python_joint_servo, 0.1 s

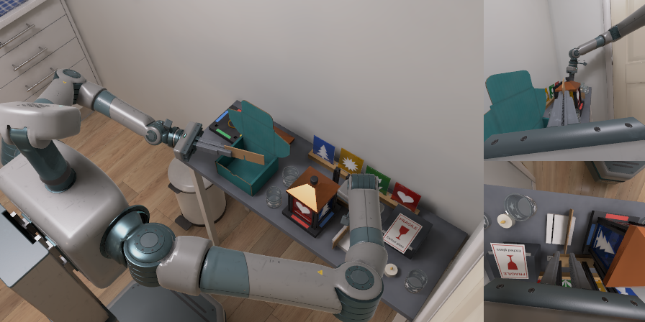R joints 81 65 -99 96 80 -60 38, 634 -450 94, 24 7 -97, 5 99 9, 24. L joints 58 45 -97 119 88 16 148, 520 -34 204, 33 -94 0, -94 -33 0, 2. Torso joints 768. Base. Camera -80 -713 1405, 40 42 -81, 64 -76 -7
right.servo_j([1.420, 1.127, -1.732, 1.672, 1.394, -1.041, 0.658])
right.gripper.move(0.024)
left.servo_j([1.014, 0.790, -1.696, 2.069, 1.530, 0.286, 2.586])
left.gripper.move(0.002)
torso.move(0.768)
base.move(0.000, 0.000, 0.000)

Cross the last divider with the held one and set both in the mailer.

right.servo_j([1.413, 1.123, -1.734, 1.668, 1.391, -1.034, 0.659])
left.servo_j([1.013, 0.790, -1.697, 2.068, 1.527, 0.287, 2.587])
left.gripper.move(0.000)
